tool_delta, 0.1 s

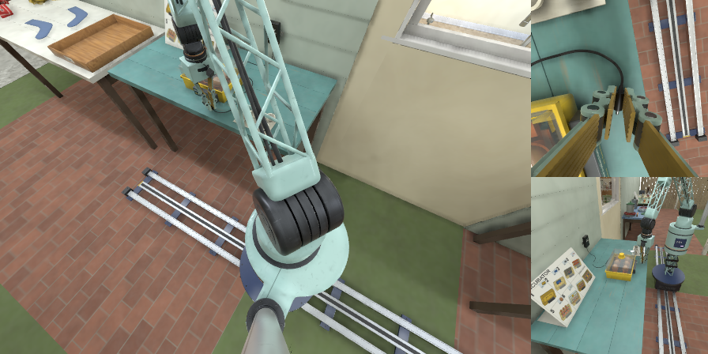R -279 693 813, 0 100 0, -77 0 -64, 12. Base. Camera 736, 0 87 49, 100 0 0

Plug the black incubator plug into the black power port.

R495501499500500518495
